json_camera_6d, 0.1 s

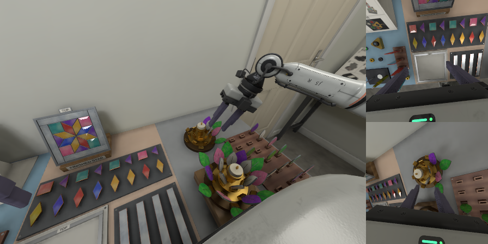R 146 15 510, -38 68 62, 92 31 22, 51. L -366 165 206, 0 75 66, 90 -29 34, 128. Base. Camera 479, 0 -75 -66
{"right": {"position": [0.146, 0.015, 0.510], "rotation": [0.042, -0.660, 0.750, 0.923, 0.313, 0.224], "gripper": 0.051}, "left": {"position": [-0.366, 0.165, 0.206], "rotation": [-0.446, -0.590, 0.673, 0.895, -0.293, 0.336], "gripper": 0.128}, "base": [0.000, 0.000, 0.000]}

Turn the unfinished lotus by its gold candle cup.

{"right": {"position": [0.119, -0.003, 0.519], "rotation": [-0.202, -0.648, 0.734, 0.961, 0.013, 0.276], "gripper": 0.051}, "left": {"position": [-0.366, 0.165, 0.206], "rotation": [-0.446, -0.589, 0.674, 0.895, -0.294, 0.335], "gripper": 0.128}, "base": [0.000, 0.000, 0.000]}
